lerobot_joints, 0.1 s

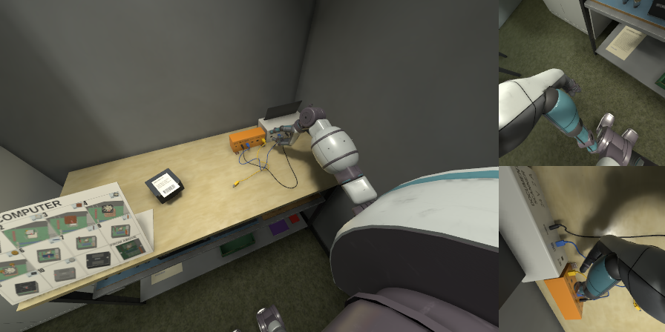R joints 25 38 13 95 55 -82 142, 706 -528 912, 80 48 -35, -27 -24 -93, 13, tips 22 35 153, 23 82 155, 8 54 93. L joints -36 14 -1 132 -1 -75 77, 138 238 651, -18 -44 -88, -40 -79 47, 119, tips 21 14 152, 30 -130 154, 6 -130 154. Torso joints 524. Base. Head -31 49. Camera 149 -39 1496, 56 -33 -76, -51 -86 0
{"right_j1.pos": 24.8, "right_j2.pos": 38.1, "right_j3.pos": 12.6, "right_j4.pos": 94.8, "right_j5.pos": 54.5, "right_j6.pos": -82.3, "right_j7.pos": 141.6, "right_grip.pos": 11, "right_thumb_x.pos": 21.6, "right_thumb_y.pos": 34.6, "right_thumb_z.pos": 153.1, "right_index_x.pos": 23.2, "right_index_y.pos": 81.9, "right_index_z.pos": 154.5, "right_middle_x.pos": 8.4, "right_middle_y.pos": 54.0, "right_middle_z.pos": 93.0, "left_j1.pos": -36.0, "left_j2.pos": 14.1, "left_j3.pos": -1.4, "left_j4.pos": 131.7, "left_j5.pos": -0.6, "left_j6.pos": -74.5, "left_j7.pos": 77.0, "left_grip.pos": 100, "left_thumb_x.pos": 21.4, "left_thumb_y.pos": 13.5, "left_thumb_z.pos": 151.9, "left_index_x.pos": 29.9, "left_index_y.pos": -129.6, "left_index_z.pos": 153.6, "left_middle_x.pos": 5.8, "left_middle_y.pos": -130.1, "left_middle_z.pos": 154.5, "t1.pos": 524.3, "forward.pos": 0.0, "left.pos": 0.0, "turn_left.pos": 0.0, "pan.pos": -30.7, "tilt.pos": 49.0}

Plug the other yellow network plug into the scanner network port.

{"right_j1.pos": 24.6, "right_j2.pos": 40.2, "right_j3.pos": 10.9, "right_j4.pos": 98.6, "right_j5.pos": 50.5, "right_j6.pos": -84.2, "right_j7.pos": 143.8, "right_grip.pos": 11, "right_thumb_x.pos": 21.5, "right_thumb_y.pos": 34.7, "right_thumb_z.pos": 153.1, "right_index_x.pos": 23.0, "right_index_y.pos": 82.2, "right_index_z.pos": 154.4, "right_middle_x.pos": 8.3, "right_middle_y.pos": 54.0, "right_middle_z.pos": 93.1, "left_j1.pos": -35.9, "left_j2.pos": 14.1, "left_j3.pos": -1.4, "left_j4.pos": 131.7, "left_j5.pos": -0.6, "left_j6.pos": -74.6, "left_j7.pos": 77.0, "left_grip.pos": 100, "left_thumb_x.pos": 21.4, "left_thumb_y.pos": 13.5, "left_thumb_z.pos": 151.9, "left_index_x.pos": 29.9, "left_index_y.pos": -129.5, "left_index_z.pos": 153.6, "left_middle_x.pos": 5.8, "left_middle_y.pos": -130.0, "left_middle_z.pos": 154.5, "t1.pos": 524.3, "forward.pos": 0.0, "left.pos": -0.1, "turn_left.pos": 0.0, "pan.pos": -30.6, "tilt.pos": 49.0}
